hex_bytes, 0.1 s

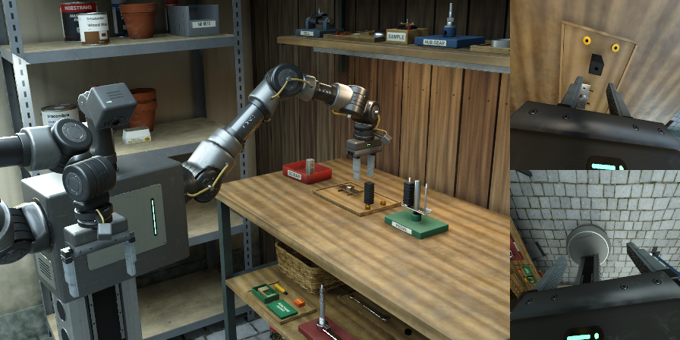R -317 523 973, 0 100 0, -76 0 -65, 110. L 332 576 1717, 0 100 1, -87 0 -49, 44. Base. Camera 679, -1 30 95, 100 4 0

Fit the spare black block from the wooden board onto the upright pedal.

80080080080080080000085F8027FC800800800990800800800
